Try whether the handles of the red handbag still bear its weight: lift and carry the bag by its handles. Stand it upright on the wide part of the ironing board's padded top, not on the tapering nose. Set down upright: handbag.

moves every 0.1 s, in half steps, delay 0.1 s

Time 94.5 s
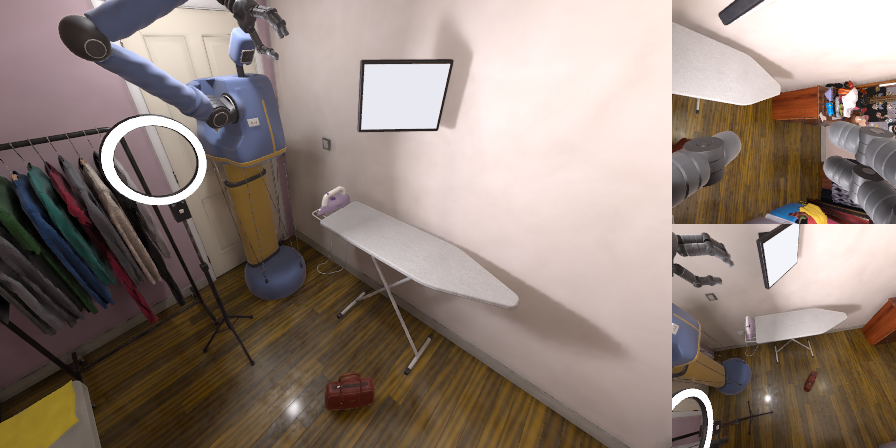C536 R445505537575563478547427450068t500454677i515544678m485544678e300501503

R593526457506516519500e573444527
R592528455505516520500e578440536
R592528452506518522500e585440541
R590528451506520522500e590436553
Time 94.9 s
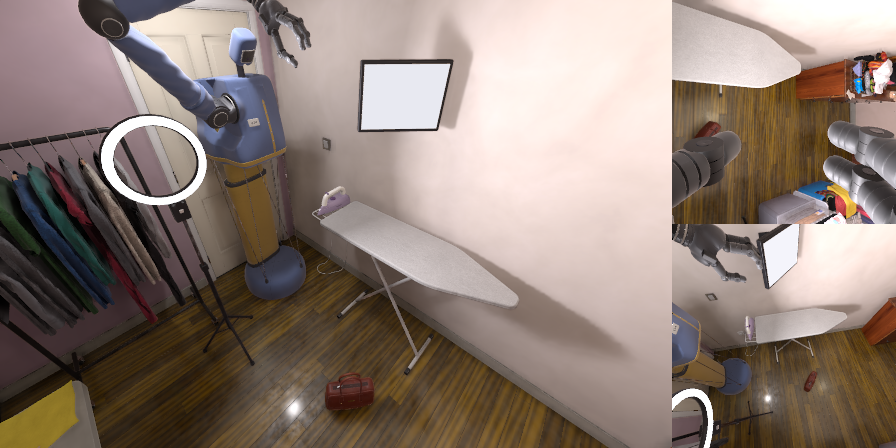C536 R465512526561575475552438441068t500454677i515544678m485544678e317486510

R589530450506520522500e602446550
R588528452505520520500e618462541
R588530452505522520500e629476537
R584530457502522520500e634484541
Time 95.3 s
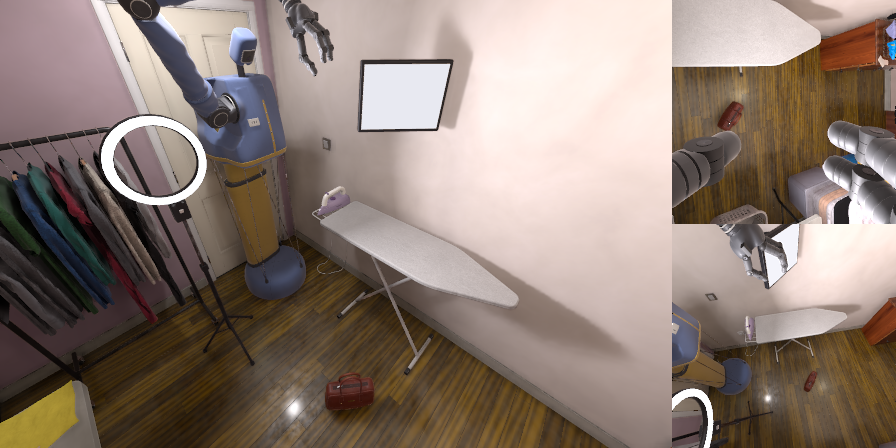C536 R484519515543586472552451430068t500454677i515544678m485544678e341474522

R581528465501522518500e635490547
R577526477500522516500e627484566
R567520485499520514500e618486573
R539508496498512508500e578494548
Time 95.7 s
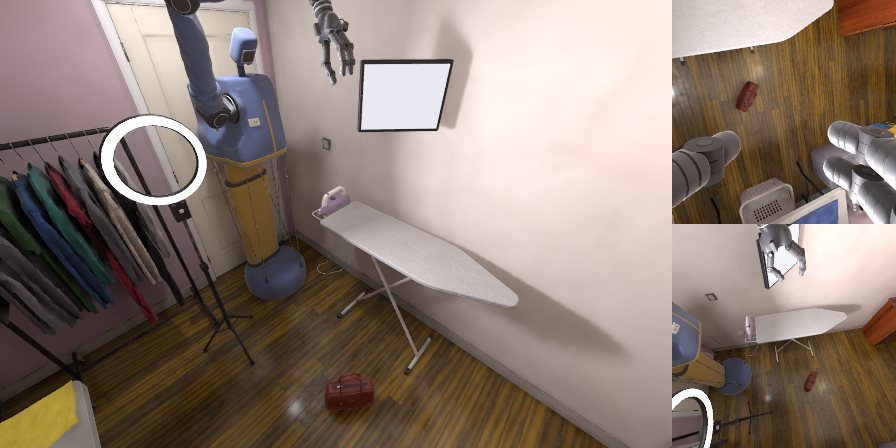C536 R502526507526591469546460421068t500454677i515544678m485544678e369470533

R512500500e531502514
R493496499497502499500e507504496
R491496500
hold
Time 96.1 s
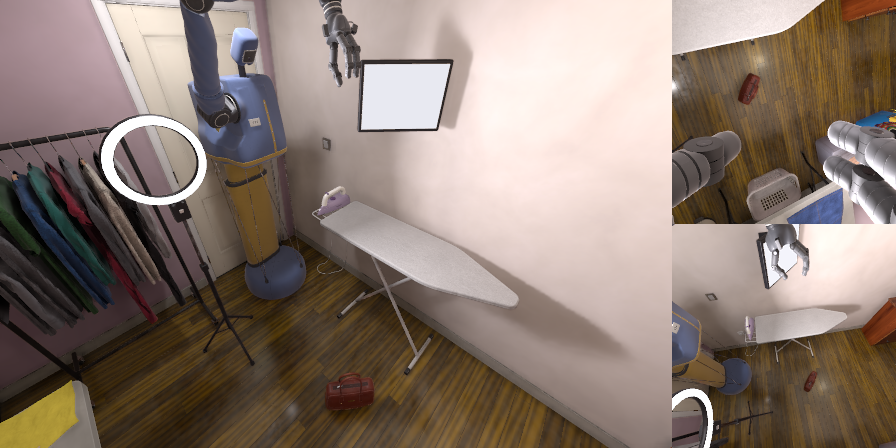C536 R504527506522592467544460419068t500454677i515544678m485544678e378468540

R506498506
R507502508
R503506510e504514495
R498512505e502522496
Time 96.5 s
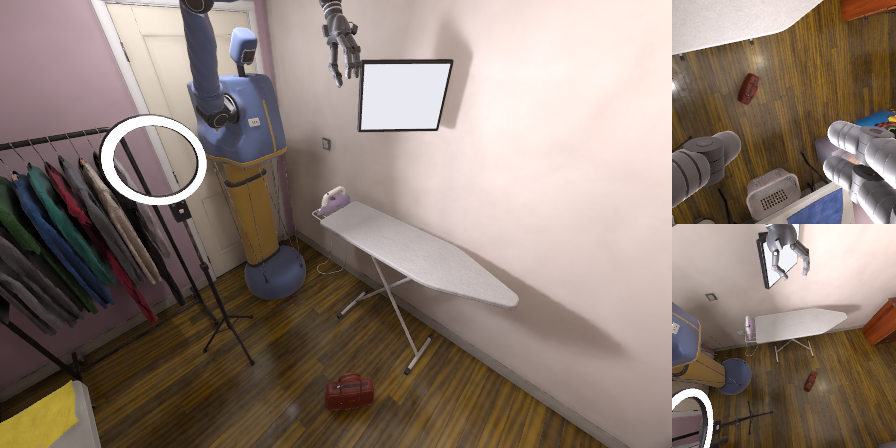C536 R505528506522592467544460419068t500454677i515544678m485544678e379468540

R495518503e502530496
R495524503e504534495
R498532505e507540496
R501538506e507544496
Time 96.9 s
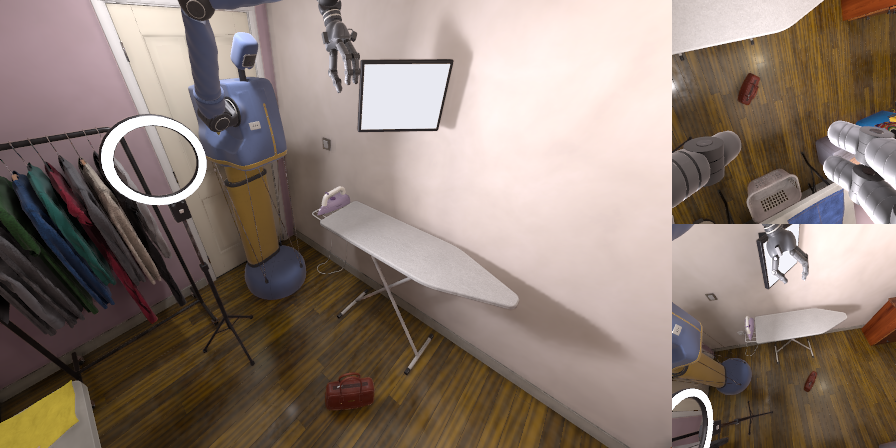C536 R505533506522592467544460419068t500454677i515544678m485544678e378473540

R501542506e506548494
R500548504e504550491
R500546504e504548491
R498538504e504544495
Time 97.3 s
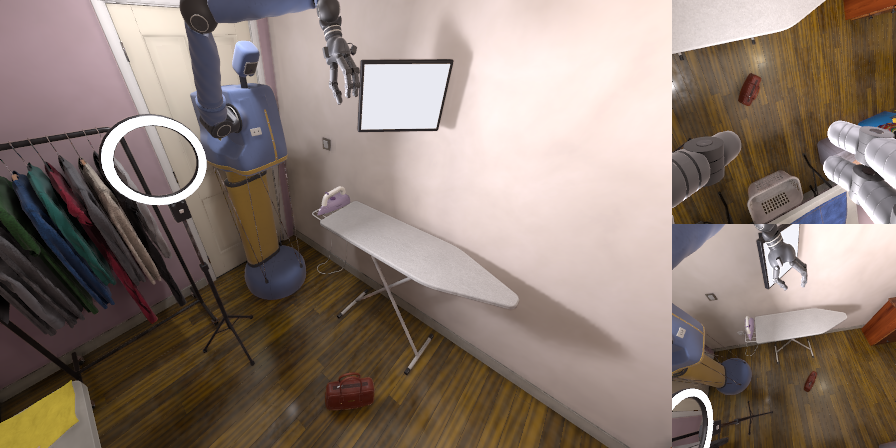C536 R505544506522592467544460420068t500454677i515544678m485544678e379482539

R498534504e505544497
R498536505e505546497
R500536504e507546496
R500538504e506546494
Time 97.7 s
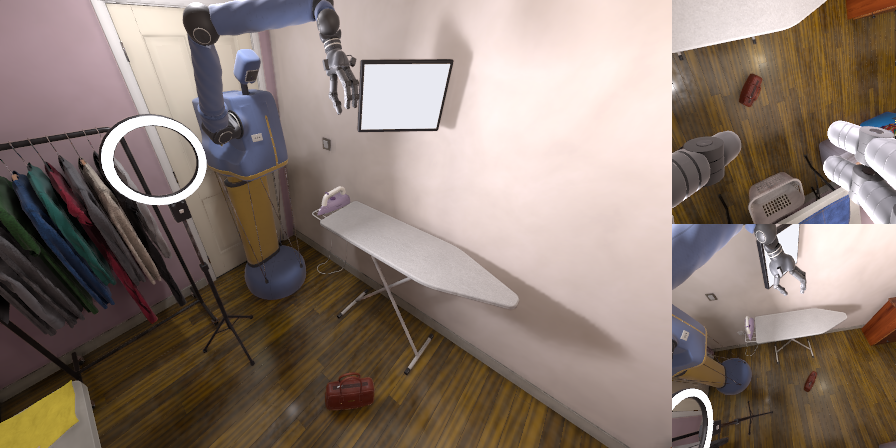C536 R505552506522592467544460419068t500454677i515544678m485544678e378491539

R500536504e504544495
R498536505e505544497
R498536505e505546497
R498538505e505546497
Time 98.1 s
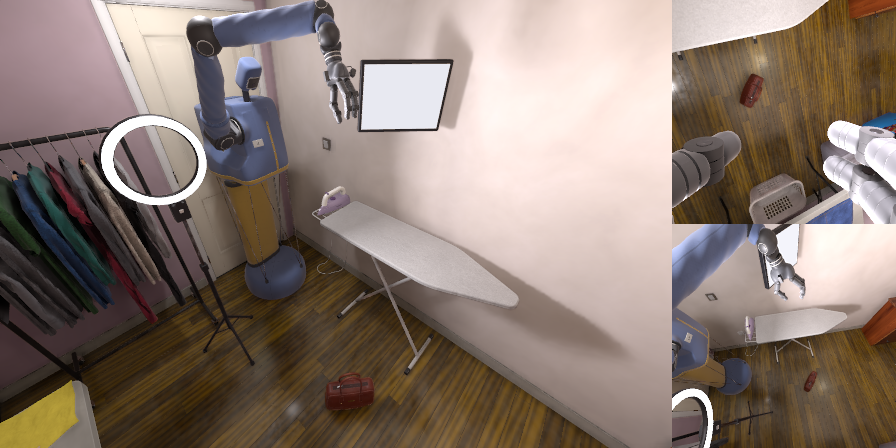C536 R505561506522592467544460419068t500454677i515544678m485544678e378499539

R500536504e505544497
R500536504e505544497
R500536504e505544497
R498536504e504544495
